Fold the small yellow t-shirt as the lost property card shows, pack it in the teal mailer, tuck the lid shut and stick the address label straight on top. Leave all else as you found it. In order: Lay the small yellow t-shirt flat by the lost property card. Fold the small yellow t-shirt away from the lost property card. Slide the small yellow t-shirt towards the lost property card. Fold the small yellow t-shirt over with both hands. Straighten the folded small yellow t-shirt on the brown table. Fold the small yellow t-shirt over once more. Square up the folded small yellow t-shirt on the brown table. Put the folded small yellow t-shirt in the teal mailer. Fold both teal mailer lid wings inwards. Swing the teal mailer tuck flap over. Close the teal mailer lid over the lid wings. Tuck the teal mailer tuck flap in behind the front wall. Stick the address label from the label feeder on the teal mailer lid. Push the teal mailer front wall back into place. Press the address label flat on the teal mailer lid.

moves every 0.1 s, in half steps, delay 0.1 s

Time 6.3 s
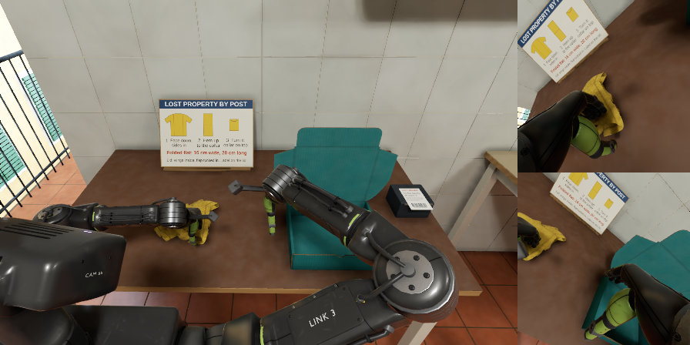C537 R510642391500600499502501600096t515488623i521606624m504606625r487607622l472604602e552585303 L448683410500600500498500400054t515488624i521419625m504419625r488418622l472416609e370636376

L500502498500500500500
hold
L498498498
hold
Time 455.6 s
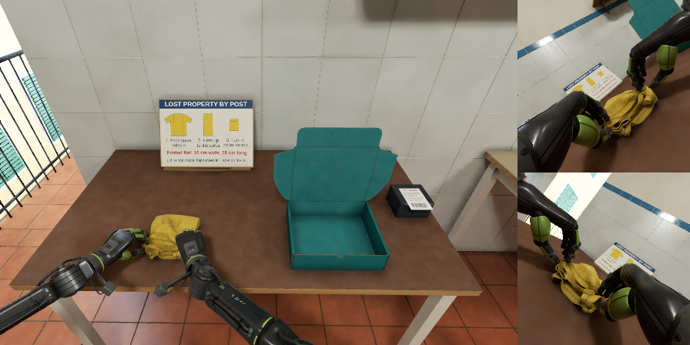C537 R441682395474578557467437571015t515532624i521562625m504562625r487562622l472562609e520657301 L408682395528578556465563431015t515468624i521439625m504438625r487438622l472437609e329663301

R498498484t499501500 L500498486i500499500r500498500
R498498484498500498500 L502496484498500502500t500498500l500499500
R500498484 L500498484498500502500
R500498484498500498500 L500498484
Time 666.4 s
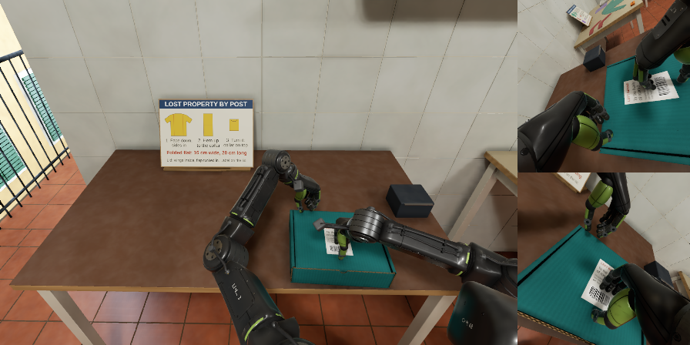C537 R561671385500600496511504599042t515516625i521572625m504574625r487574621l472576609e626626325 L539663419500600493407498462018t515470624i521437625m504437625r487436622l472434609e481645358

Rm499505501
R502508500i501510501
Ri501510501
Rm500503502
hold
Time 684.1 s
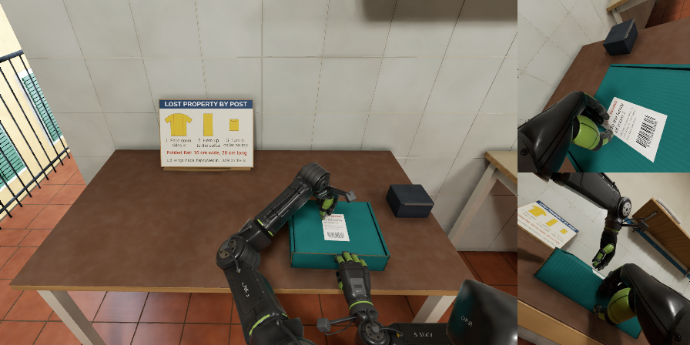C537 R559681375500564577500423564024t515527624i521567625m504566625r487567621l472569609e637667314 L555669419495600495438493422018t515469624i521436625m504437625r487436622l472434609e488650361

hold
hold
Li499500500
hold
L500500498
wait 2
L500502498
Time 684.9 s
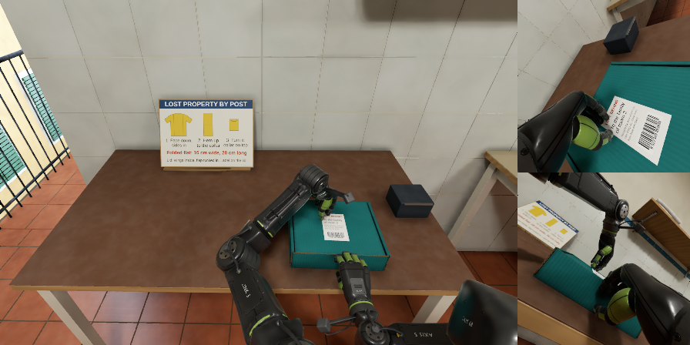C537 R559681375500564577500423564025t515527624i521567625m504566625r487567621l472569609e637667314 L555671420495600496438494422017t515469624i521438625m504437625r487436622l472434609e488651360

L500504498
Li500499501
L500506498
Li500498501
L500508496
L499508494
L499508488i501497500
L500508482
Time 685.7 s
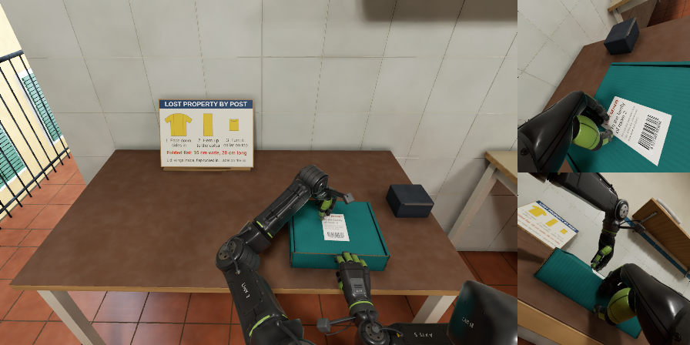C537 R559681375500564577500423564025t515527624i521567625m504566625r487567621l472569609e636667314 L555671419496600496438495422017t515469624i521437625m504437625r487436622l472434609e487651360

L499510474i501498500
L501508470
L500508468
L500508468i500500501
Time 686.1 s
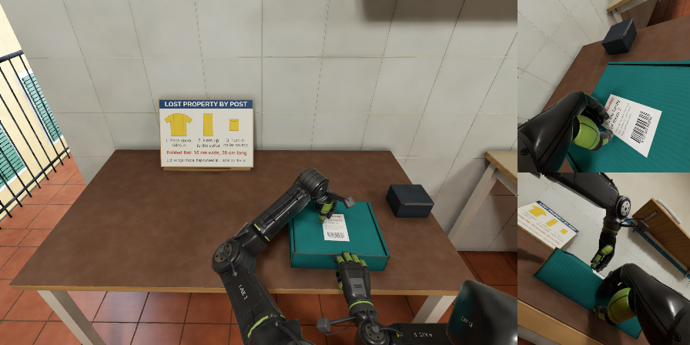C537 R559681375500564577500423564024t515527624i521567625m504566625r487567621l472569609e636667314 L554671416496600497438495421018t515469624i521435625m504437625r487436622l472434609e485652359

L501508470
L501508470
L500508468i501501500
L500508468
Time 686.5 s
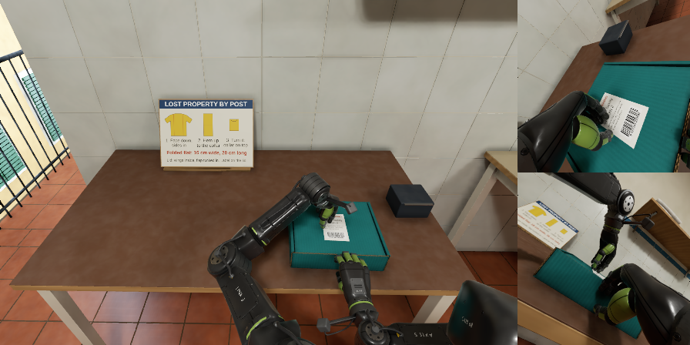C537 R559681375500564577500423564024t515527624i521567625m504566625r487567621l472569609e637667314 L554671410496600497438495421019t515469624i521435626m504437625r487436622l472434609e483652358

L498508468
L499508470i500502500
L499508470
L500508468
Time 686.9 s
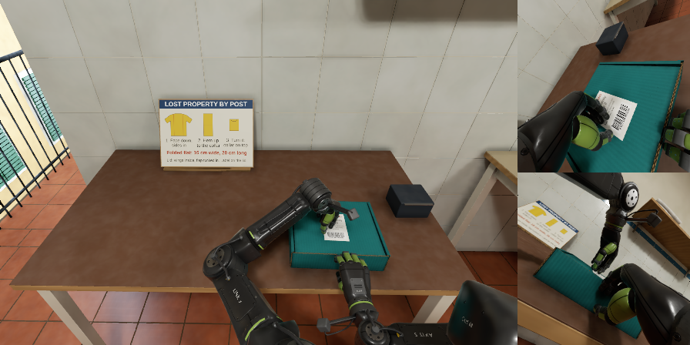C537 R559681375500564577500423564024t515527624i521567625m504566625r487567621l472569609e637667314 L554671405496600497438495421018t515469624i521436626m504437625r487436622l472434609e480653356

L500508468
L499506470
L499506470
L499508470
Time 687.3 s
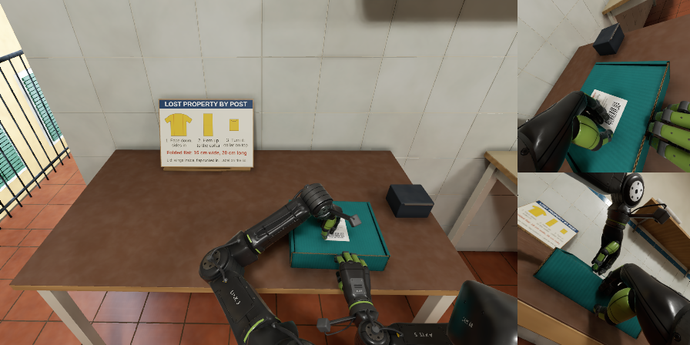C537 R559681375500564577500423564024t515527624i521567625m504566625r487567621l472569609e637667314 L554671399496600497438495421018t515469624i521437626m504437625r487436622l472434609e478653355

L498508468
L500508468
L500506468
L499506472
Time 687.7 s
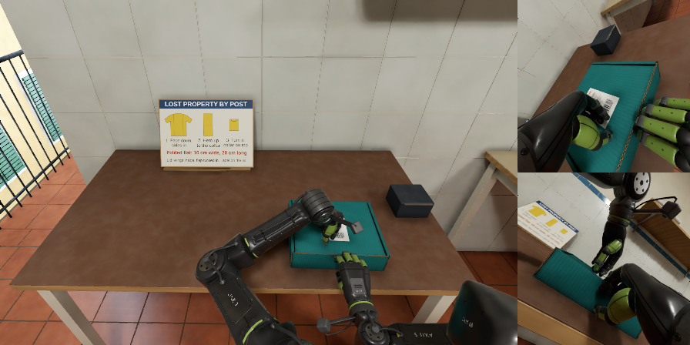C537 R559681375500564577500423564024t515527624i521567625m504566625r487567621l472569609e637667314 L554671394496600497438495421018t515469624i521437626m504437625r487436622l472434609e476653354

L500506478
L500506484
hold
hold
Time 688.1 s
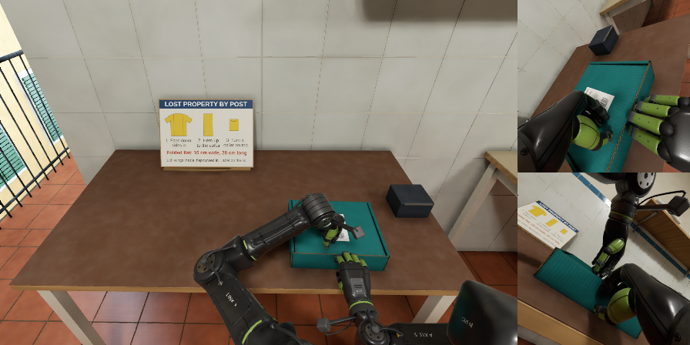C537 R559681375500564577500423564024t515527624i521567625m504566625r487567621l472569609e637667314 L553671391496600496438495421018t515469624i521437626m504437625r487436622l472434609e475653353

hold
L502488500500500504500
L500480504503500506500
L502478516503500506500
L499482528i500499500
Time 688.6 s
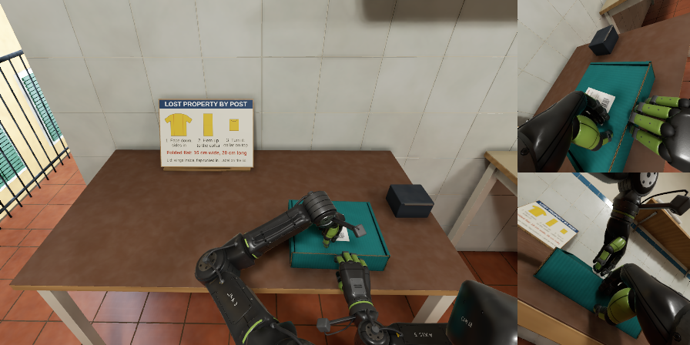C537 R559681375500564577500423564024t515527624i521567625m504566625r487567621l472569609e637667314 L553669391494600497439494421017t515469624i521437626m504437625r487436622l472434609e476652354

L499486544
L498490557502500500500
L499494563
L497496565
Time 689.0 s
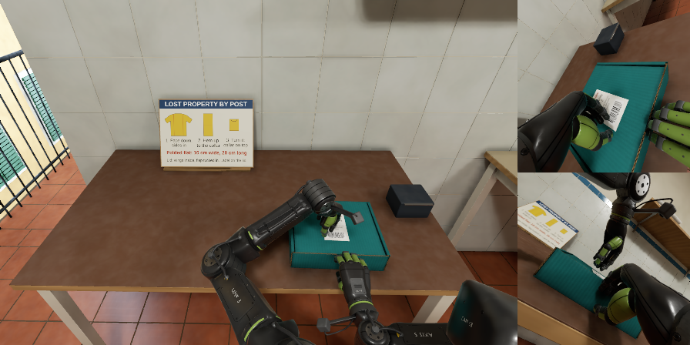C537 R559681375500564577500423564024t515527624i521567625m504566625r487567621l472569609e637667314 L553667399492600497439493421018t515469624i521437626m504437625r487436622l472434609e480651356

L497500563
L497502561
L498502551
L498504538
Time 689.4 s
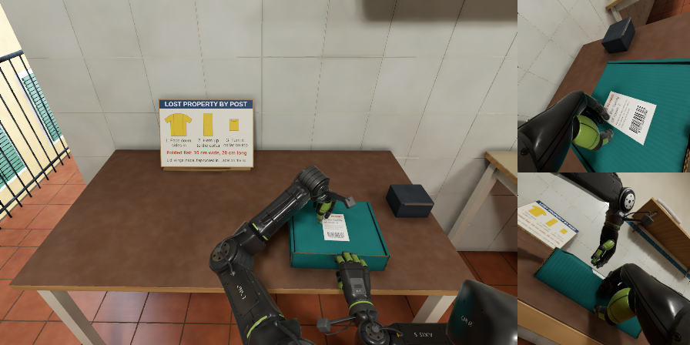C537 R559681375500564577500423564024t515527624i521567625m504566625r487567621l472569609e637667314 L552668415492600497439493421018t515469624i521436626m504437625r487436622l472434609e485650359

L499510524
L499514512
L500510504
L502502500
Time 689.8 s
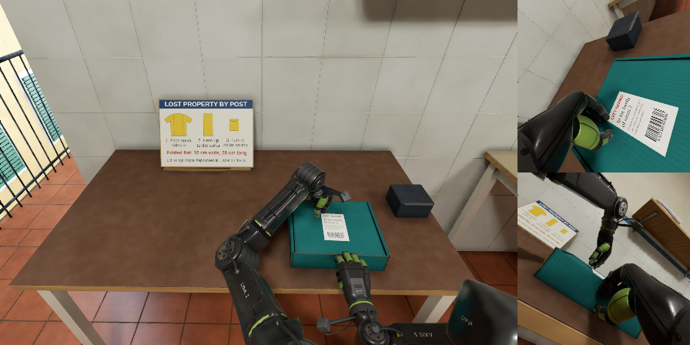C537 R559681375500564577500423564024t515527624i521567625m504566625r487567621l472569609e637667314 L551670421492600497439493421018t515469624i521436626m504437625r487436622l472434609e487650360

hold
hold
L502500496
L502504496
L502506496
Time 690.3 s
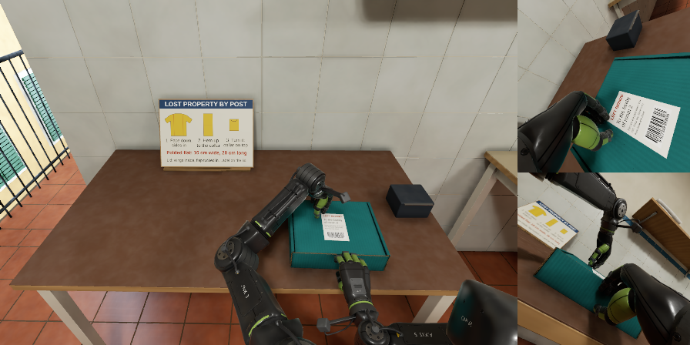C537 R559681375500564577500423564025t515527624i521567625m504566625r487567621l472569609e637667314 L551671422493600498439494421018t515469624i521437625m504437625r487436622l472434609e487651360

L500508496i500499500
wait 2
L499508494
L499508488i500498501
L498508482
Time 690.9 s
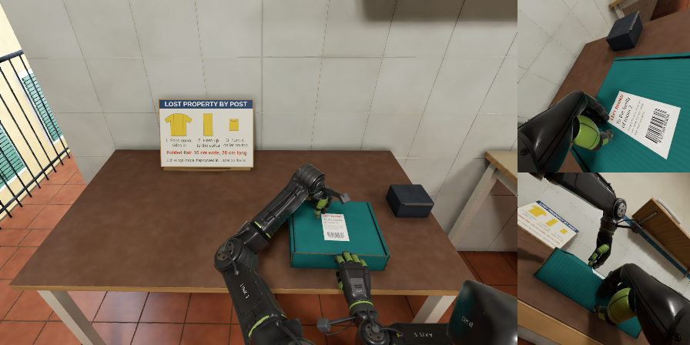C537 R559681375500564577500423564025t515527624i521567625m504566625r487567621l472569609e637667314 L551671422493600499439495421017t515469624i521437625m504437625r487436622l472434609e486651360

L499508474
L499510470
L498510468
L498510468
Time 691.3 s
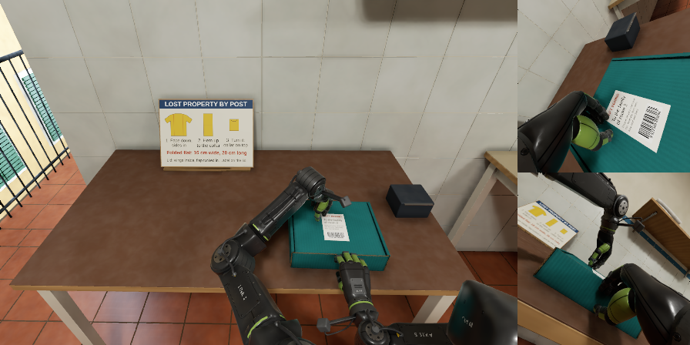C537 R559681375500564577500423564024t515527624i521567625m504566625r487567621l472569609e637667314 L551671418493600499439495421018t515469624i521435626m504437625r487436622l472434609e484652358

L499508470i500501500
L497508470
L498508468i501502500
L498508468
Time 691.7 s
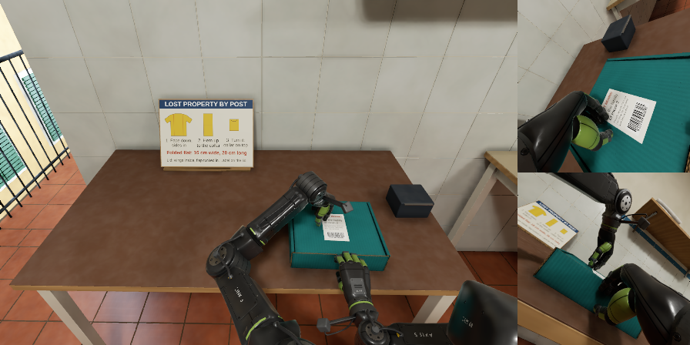C537 R559681375500564577500423564024t515527624i521567625m504566625r487567621l472569609e637667314 L551671412493600499439495421019t515469624i520435626m504437625r487436622l472434609e481652357

L498508468
L497508470i500502499
L499508470
L499508470
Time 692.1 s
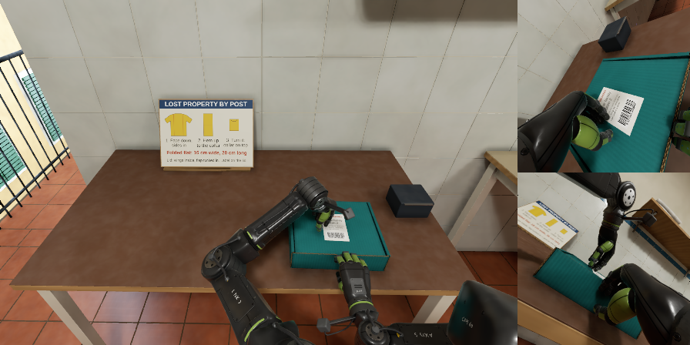C537 R559681375500564577500423564024t515527624i521567625m504566625r487567621l472569609e637667314 L551671407493600499439495421018t515469624i521437625m504437625r487436622l472434609e479653355

L497506470
L497506470i500500501
L499506470
L499506470
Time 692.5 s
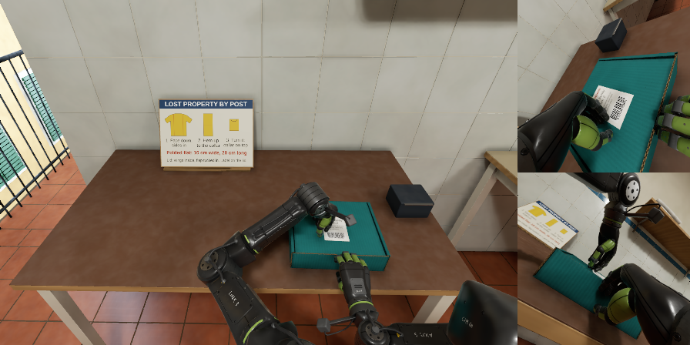C537 R559681375500564577500423564024t515527624i521567625m504566625r487567621l472569609e637667314 L550671402493600499439495421017t515469624i521438625m504437625r487436622l472434609e477653354

Rm500501501 L499508470i501499501
L499508470
L498508468
L499508470
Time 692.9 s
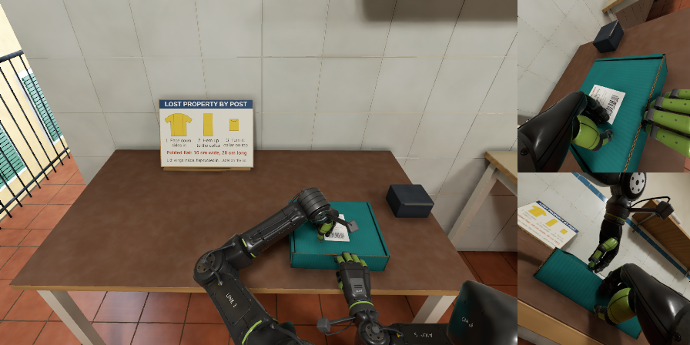C537 R559681375500564577500423564024t515527624i521567625m504566625r487567621l472569609e637667314 L550671396493600499439495421018t515469624i521437626m504437625r487436622l472434609e474653353

Rm500502500 L497508476
L498508484
hold
Li500500499
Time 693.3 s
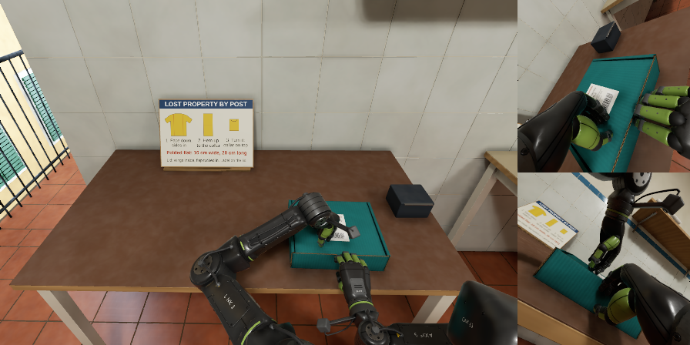C537 R559681375500564577500423564024t515527624i521567625m504566625r487567621l472569609e637667314 L550671392493600499439495421018t515469624i521436626m504437625r487436622l472434609e473653352

hold
Li500501499
hold
Rm499502501
L502492498i500502500
L500482496
L502478498
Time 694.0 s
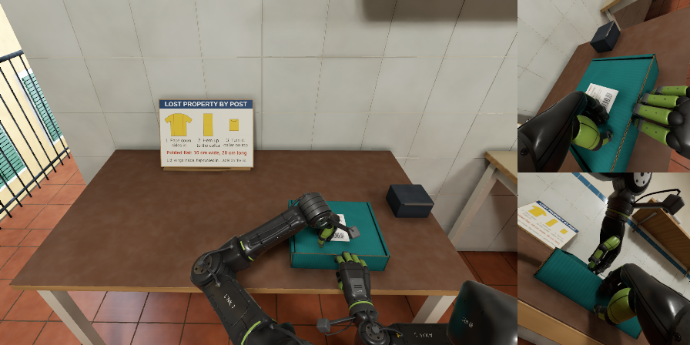C537 R559681375500564577500423564025t515527624i521567625m504567625r487567621l472569609e637667314 L550671392493600498439494421018t515469624i521437625m504437625r487436622l472434609e473653352

Rm500501500 L506482503i500499500
L516486518i500499500
Rm501500500 L524488538500502500500
Rm501499500 L532492551
